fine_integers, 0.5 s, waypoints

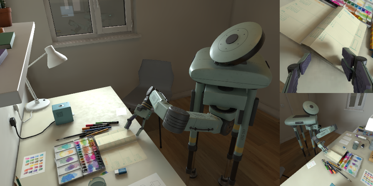R 349 -465 771, 64 -33 -70, -25 -94 21, 69. Camera 1213 -60 1495, -83 -34 -45, -36 93 -3
34883,-46458,77109,26453,-2300,10325,6858

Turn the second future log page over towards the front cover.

35286,-46143,77106,26485,-2296,10350,6855
